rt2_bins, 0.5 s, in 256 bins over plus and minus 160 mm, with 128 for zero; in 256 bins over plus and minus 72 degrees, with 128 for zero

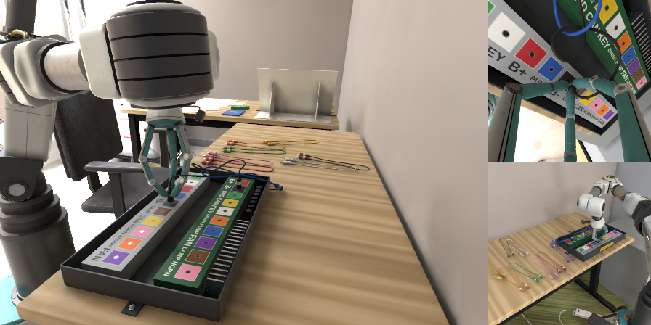R 310 -319 60, -11 -40 -91, -41 -82 41, 7, tips 0 -8 198, 10 6 199, -8 6 199. Base. Camera 187 -887 346, 44 82 -36, 89 -46 2

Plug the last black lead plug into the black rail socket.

0 128 129 123 128 128 128 238 128 128 128 128 128 128 128 128 128 128 128 128
